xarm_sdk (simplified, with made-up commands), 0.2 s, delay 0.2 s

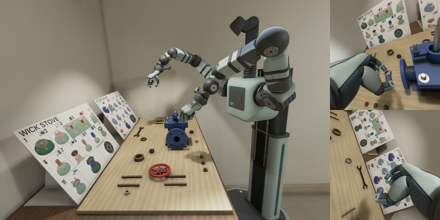R 558 -286 299, 0 0 -100, 98 22 0, 16, tips 14 20 91, 14 59 92, 5 37 62, -8 34 55. L 468 98 165, 10 -32 -94, -96 -29 0, 6, tips 15 -25 90, 15 -50 92, 5 -37 53, -8 -36 47. Base. Camera 700 819 417, -18 -95 -24, -98 20 -6
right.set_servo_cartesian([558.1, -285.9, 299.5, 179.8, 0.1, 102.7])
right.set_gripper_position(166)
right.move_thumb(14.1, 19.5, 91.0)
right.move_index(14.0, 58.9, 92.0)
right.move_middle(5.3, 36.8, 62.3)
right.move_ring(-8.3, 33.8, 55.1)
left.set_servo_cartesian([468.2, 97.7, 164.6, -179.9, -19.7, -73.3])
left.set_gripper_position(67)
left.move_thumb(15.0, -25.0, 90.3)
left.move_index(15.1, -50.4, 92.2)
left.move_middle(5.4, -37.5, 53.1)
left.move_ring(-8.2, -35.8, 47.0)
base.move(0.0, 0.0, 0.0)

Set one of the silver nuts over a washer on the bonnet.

right.set_servo_cartesian([557.6, -286.5, 299.7, 179.8, 0.2, 102.9])
right.move_thumb(14.1, 19.6, 91.0)
right.move_index(13.9, 58.9, 92.0)
right.move_middle(5.3, 36.8, 62.4)
right.move_ring(-8.2, 33.9, 54.9)
left.set_servo_cartesian([446.9, 42.5, 166.5, -179.9, -19.6, -74.8])
left.set_gripper_position(0)
left.move_thumb(15.5, -28.4, 89.0)
left.move_index(16.0, -44.7, 89.6)
base.move(0.0, 0.1, 0.0)
